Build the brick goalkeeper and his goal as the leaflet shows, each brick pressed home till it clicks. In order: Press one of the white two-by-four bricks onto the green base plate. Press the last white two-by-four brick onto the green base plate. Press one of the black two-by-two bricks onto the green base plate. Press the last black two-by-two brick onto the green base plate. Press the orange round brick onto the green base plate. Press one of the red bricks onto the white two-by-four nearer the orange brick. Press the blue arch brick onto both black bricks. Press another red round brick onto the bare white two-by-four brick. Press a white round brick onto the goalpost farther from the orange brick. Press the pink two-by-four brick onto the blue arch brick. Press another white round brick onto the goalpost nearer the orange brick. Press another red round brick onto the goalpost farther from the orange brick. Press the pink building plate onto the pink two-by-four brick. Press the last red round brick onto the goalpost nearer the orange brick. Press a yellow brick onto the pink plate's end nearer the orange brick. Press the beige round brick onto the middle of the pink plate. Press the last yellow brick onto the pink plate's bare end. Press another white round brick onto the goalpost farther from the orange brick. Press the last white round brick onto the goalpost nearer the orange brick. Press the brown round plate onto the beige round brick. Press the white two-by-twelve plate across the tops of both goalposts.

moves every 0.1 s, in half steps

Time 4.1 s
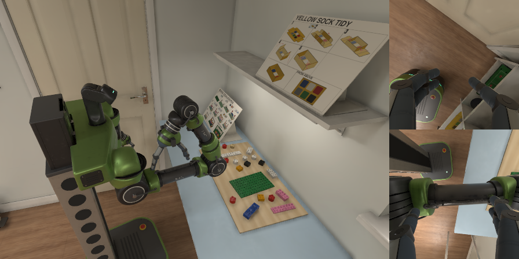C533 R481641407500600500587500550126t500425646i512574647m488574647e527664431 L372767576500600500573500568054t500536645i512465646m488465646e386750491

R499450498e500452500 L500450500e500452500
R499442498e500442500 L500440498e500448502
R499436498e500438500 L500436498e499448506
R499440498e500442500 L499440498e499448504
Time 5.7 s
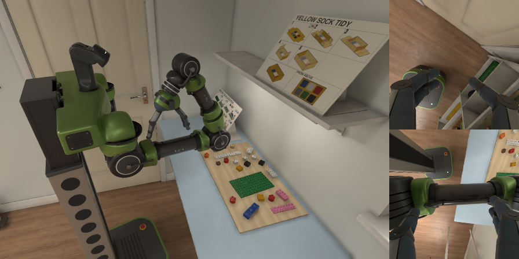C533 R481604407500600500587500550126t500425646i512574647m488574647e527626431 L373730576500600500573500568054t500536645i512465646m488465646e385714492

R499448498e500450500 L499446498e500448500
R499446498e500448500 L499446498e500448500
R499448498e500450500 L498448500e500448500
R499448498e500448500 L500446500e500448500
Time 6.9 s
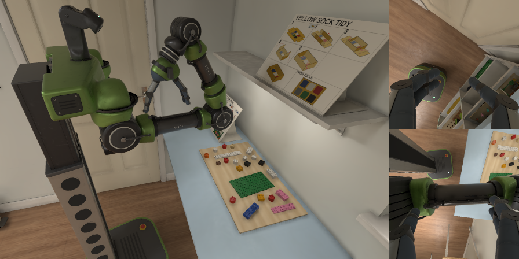C533 R480577407500600500587500550126t500425646i512574647m488574647e527600431 L372703576500600500573500568054t500536645i512465646m488465646e386686491

L499488498
hold
hold
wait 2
B500500498
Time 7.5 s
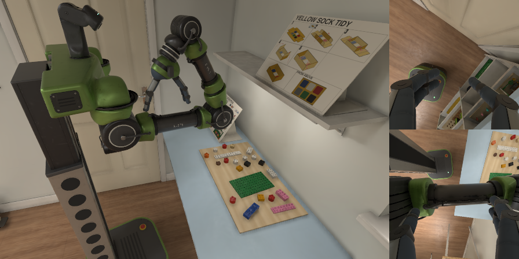C533 R481576407500600500587500550126t500425646i512574647m488574647e526599432 L372702576500600500573500568054t500536645i512465646m488465646e386684491

B501500493
B502500484
R499498496 B503500475
B504500467
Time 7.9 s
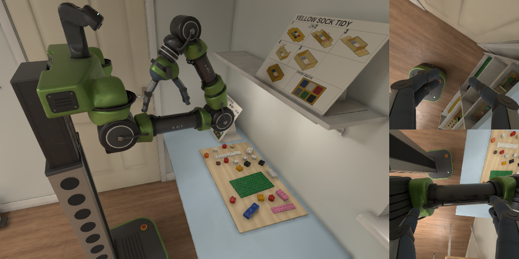C533 R480576404500600500589500546126t500425646i512574647m488574647e527599426 L379703577500600500576500565054t500536645i512465646m488465646e389684492

B505499460
B505499452
B506499445
B507499439
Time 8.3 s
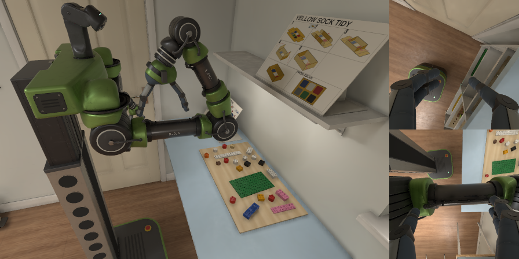C533 R478576394500600500594500534126t500425646i512574647m488574647e528599409 L403702579500600500584500554054t500536645i512465646m488465646e400684493

B507499433
B508499428
B509499424
B509499421
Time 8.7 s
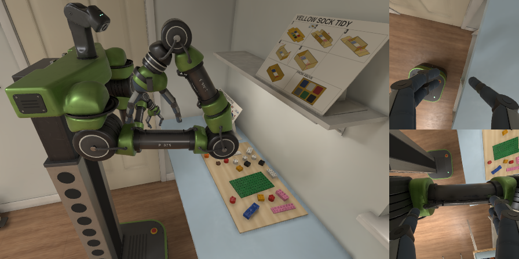C533 R474576381500600500599500516126t500425646i512574647m488574647e525599383 L433702577500600500593500538054t500536645i512465646m488465646e417684493

B509499419
B509499417
B509499416
B509499416
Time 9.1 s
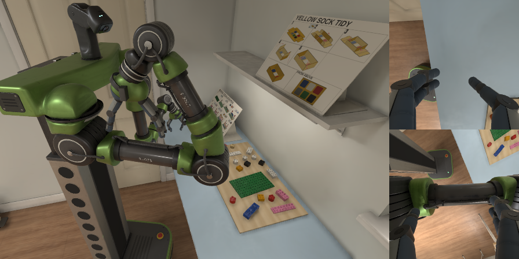C533 R464576365500600500600500491126t500425646i512574647m488574647e514599355 L472702565500600500599500514054t500536645i512465646m488465646e437684487

B509499418
B509499419
B509499422
B509499426
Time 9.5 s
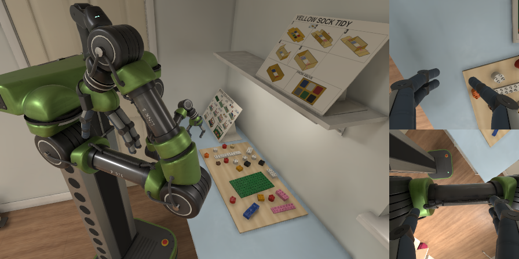C533 R449576351500600500594500465126t500425646i512574647m488574647e497599331 L511702542500600500599500487054t500536645i512465646m488465646e454684478

B508499430
B507499435
B507499441
B506499448
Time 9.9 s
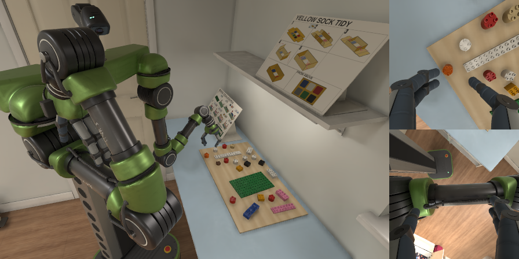C533 R438576344500600500586500449126t500425646i512574647m488574647e479599314 L532702521500600500595500470054t500536645i512465646m488465646e466684467

B505499455
B504500462
B503500470
B502500478
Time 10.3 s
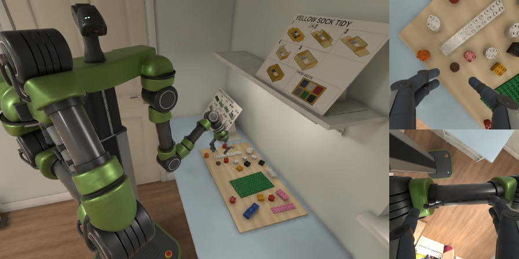C533 R428576340500600500579500438126t500425646i512574647m488574647e467599306 L545702504500600500591500458054t500536645i512465646m488465646e471684459

B502500487
hold
hold
hold
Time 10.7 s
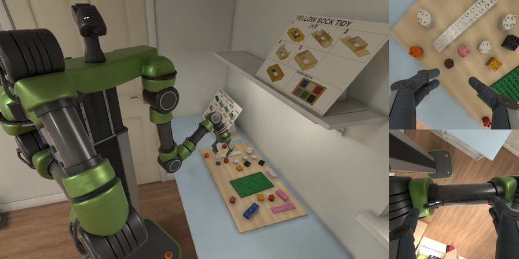C533 R426576340500600500577500436126t500425646i512574647m488574647e464599305 L548702499500600500589500455054t500536645i512465646m488465646e473684458

hold
hold
hold
E502500
E517502
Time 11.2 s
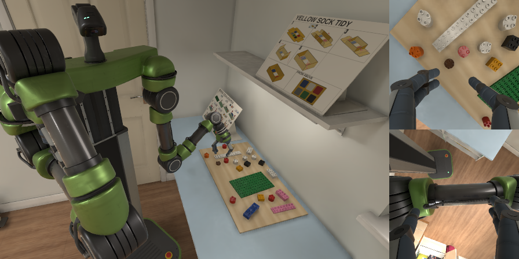C533 R426576340500600500577500436126t500425646i512574647m488574647e465599305 L548702499500600500589500455054t500536645i512465646m488465646e473684458

E543506
E576511
E608516
E633519
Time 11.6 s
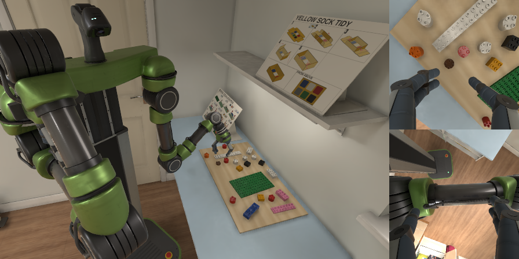C533 R426576340500600500577500436126t500425646i512574647m488574647e465599305 L548702499500600500589500455054t500536645i512465646m488465646e473684458

E649521
E654522
E648521
E632519
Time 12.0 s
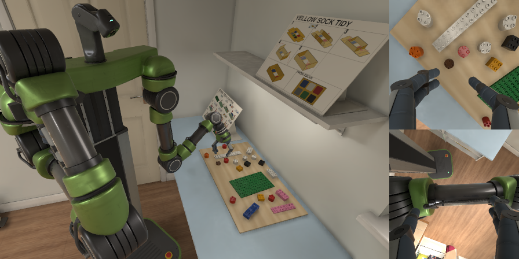C533 R426576340500600500577500436126t500425646i512574647m488574647e465599305 L548702499500600500589500455054t500536645i512465646m488465646e473684458

E607515
E573511
hold
hold
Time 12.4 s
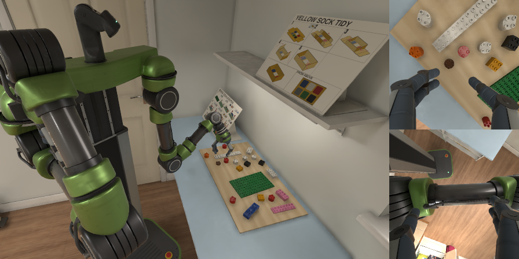C533 R426576340500600500577500436126t500425646i512574647m488574647e465599305 L548702499500600500589500455054t500536645i512465646m488465646e473684458

hold
hold
hold
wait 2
L510484508
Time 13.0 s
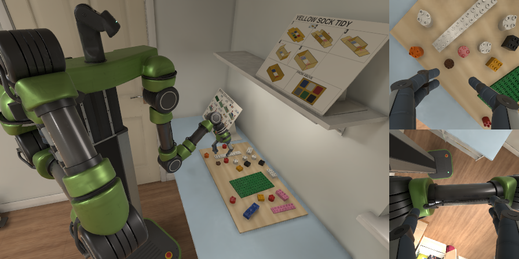C533 R426576340500600500577500436126t500425646i512574647m488574647e465599305 L548702499500600500589500455054t500536645i512465646m488465646e473684458

L527472520
L561470539
L591480560
L616494575
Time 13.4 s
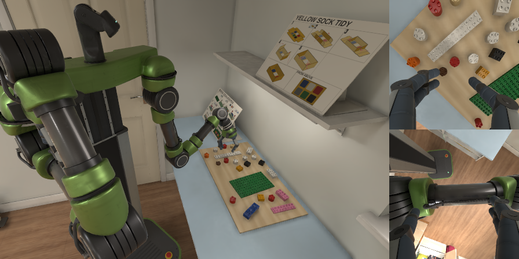C533 R426576340500600500577500436126t500425646i512574647m488574647e465599305 L559698506500600500589500455054t500536645i512465646m488465646e482683465

L628506583
L630518584
L630526584
L625536580
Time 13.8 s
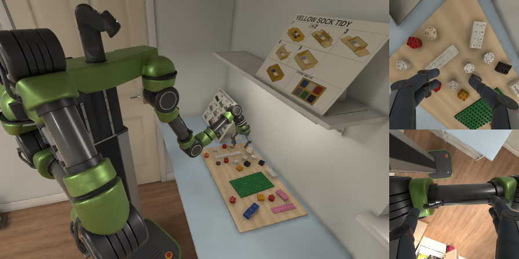C533 R426576340500600500577500436126t500425646i512574647m488574647e465599305 L583702521499600499589501455054t500536645i512465646m488465646e500675479

L616544575
L596550564
L576554551
L546552532
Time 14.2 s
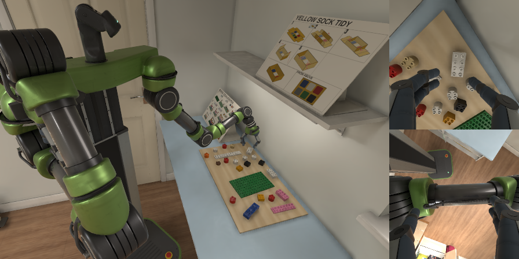C533 R426576340500600500577500436126t500425646i512574647m488574647e464599305 L600711532499600499589501455054t500536645i512465646m488465646e514664489

L524544517
L506528506
hold
hold
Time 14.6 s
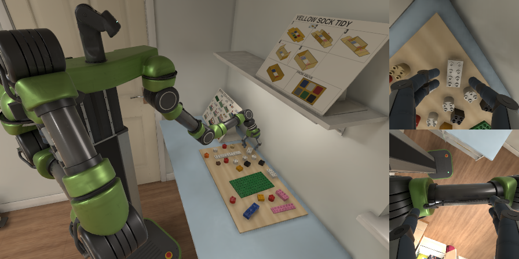C533 R426576340500600500577500436126t500425646i512574647m488574647e464599305 L602716533500600500589500455054t500536645i512465646m488465646e517662490

hold
hold
L498512499t500495500i500505500m500505500
L498524499
L498530499t500495500i500505500m500505500
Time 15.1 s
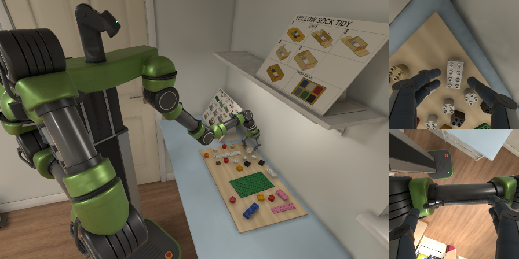C533 R426576340500600500577500436126t500425646i512574647m488574647e464599305 L602718533500600500589500455047t500533645i512468646m488468646e516662490

L498526499t500495500i500505500m500505500
L498516499t500495500i500505500m500505500
Lt500495500i500505500m500505500
Lt500495500i500505500m500505500
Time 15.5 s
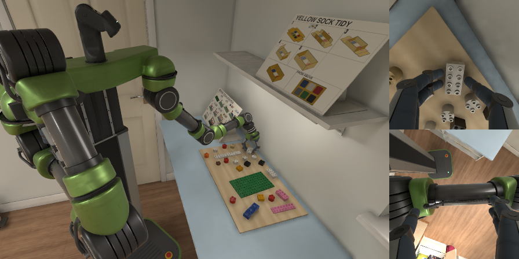C533 R426576340500600500577500436126t500425646i512574647m488574647e464599305 L602722533500600500589500455036t500527645i512474646m488474646e517662490

Lt500495500i500505500m500505500
Lt500495500i500505500m500505500
L498494499t500501500i500505500m500505500
L498472499t500495498i500504499m500504499
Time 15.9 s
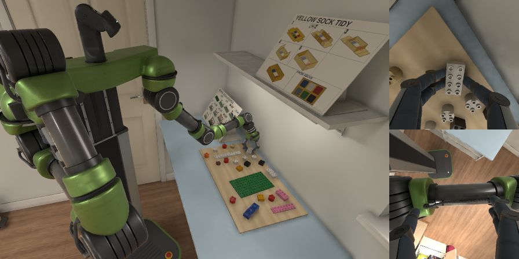C533 R426576340500600500577500436126t500425646i512574647m488574647e464599305 L602721533500600500589500455029t500525646i512478647m488478647e516662490

L497444497501506498500t500483494i500511496m500511496
L498406487501526498500t500473488i500518493m500518493
L499384477500548500500t500472487i500520492m500520492
L501380465502574501500i500522492m500522492
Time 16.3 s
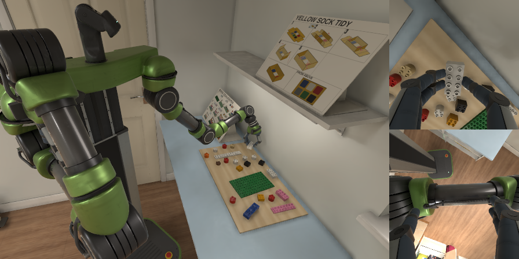C533 R426576340500600500577500436126t500425646i512574647m488574647e464599305 L602709531501600500583500444025t500521644i512478646m488478646e517661490

L503392454506590496500
L502410444515594480500i500522491
L500424437525588462500m500522491
L497440434538580450500
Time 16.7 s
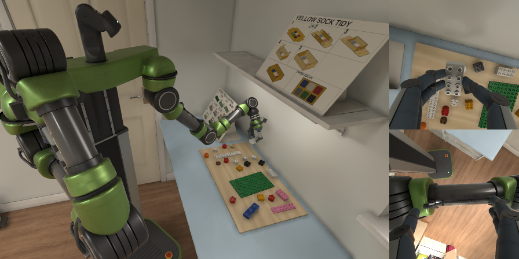C533 R427576340500600500577500436126t500425646i512574647m488574647e464599305 L603691522517598508537501407025t500521644i512478646m488478646e519661489

L496452435551574443500
L497464440560574448500
L497474446567574457500
L500480451572574467500
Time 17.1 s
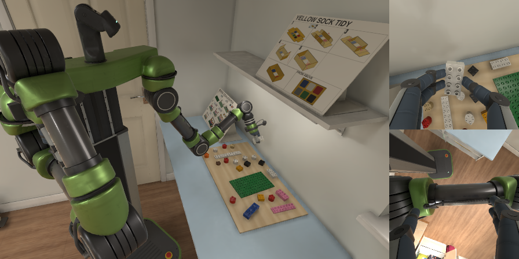C533 R426576340500600500577500436126t500425646i512574647m488574647e464599305 L604685513549584524503526404025t500521644i512478646m488479646e509672478

L500486456575574477500
L501488460578574486500
L500490464580574495500
L499490466581576504500t500475489
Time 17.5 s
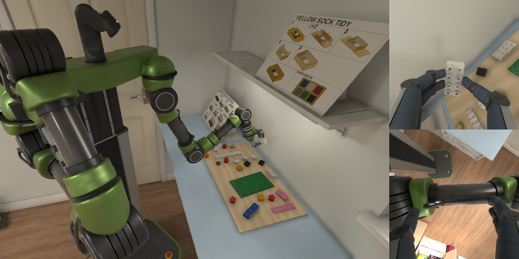C533 R426576340500600500577500436126t500425646i512574647m488574647e465599305 L605682505572562532466571439025t500521644i512478646m488479646e502677469

L498492468581576510500
L499492470578576518500
L499494470578574526500
L501494471575574534500
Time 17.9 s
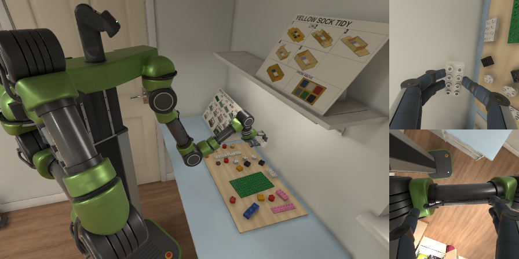C533 R426576340500600500577500436126t500425646i512574647m488574647e465599305 L605681500578557525442581499025t500521644i512479646m488479646e500678464

L502494469573574540500
L504494470569574545500
L503496467565572552500
L503496465559572556500
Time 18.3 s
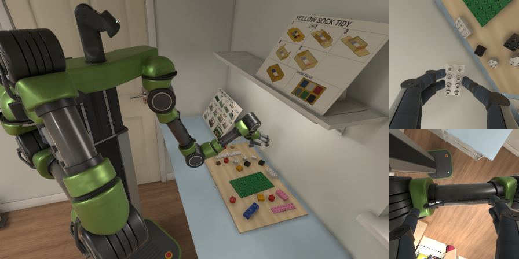C533 R426576340500600500577500436126t500425646i512574647m488574647e465599305 L606681494570569517435552556025t500521644i512479646m488479646e504677461

L505496460553572562500
L507500456545574566500
L508502450537576572500
L510508446524578573500
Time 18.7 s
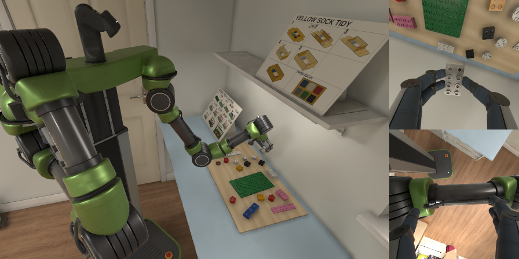C533 R426576340500600500577500436126t500425646i512574647m488574647e465599305 L607682486544589512458509590025t500521644i512479646m488479646e513673458

L511512442512580572500
L512520441500584568500
L510526438494588561500
L508532439493596544500
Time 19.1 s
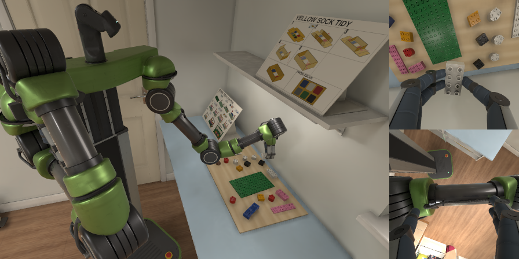C533 R426576340500600500577500436126t500425646i512574647m488574647e465599305 L609686475507600499506500600025t500521644i512479646m488479646e524666456

L505538442495602526500
L503546446496606511500
L503556448499608504500
L504570451500604500500
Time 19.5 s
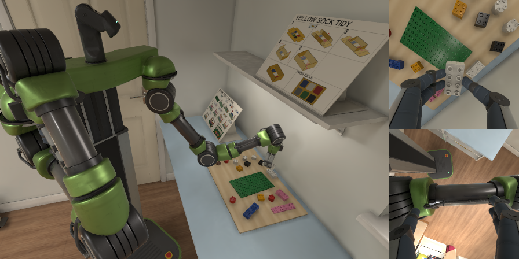C533 R426576340500600500577500436126t500425646i512574647m488574647e465599305 L610695465496600497565505576025t500521644i512479646m488479646e521668454

L503584454498596499500
L501594465498576499500
L500594475498552499500
L498580487499528497500
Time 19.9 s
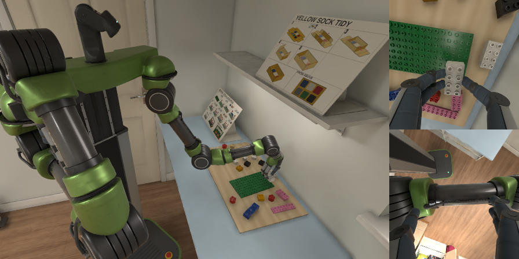C533 R426576340500600500577500436126t500425646i512574647m488574647e465599305 L611711459495600498591505541025t500521644i512479646m488479646e514673453

L498560493499514497500
L496532499
L498512499
hold
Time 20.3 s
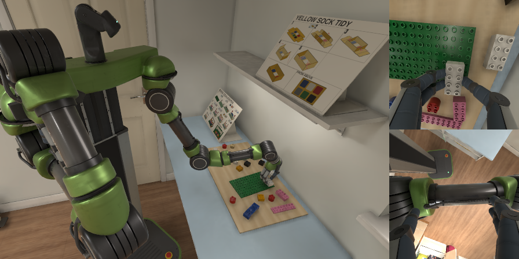C533 R426576340500600500577500436126t500425646i512574647m488574647e465599305 L611717459496600498592505538025t500521644i512479646m488479646e511674454

hold
L497498501
hold
L496502501t500476490i500523491m500523491
L496508501
L496510501
L497508501
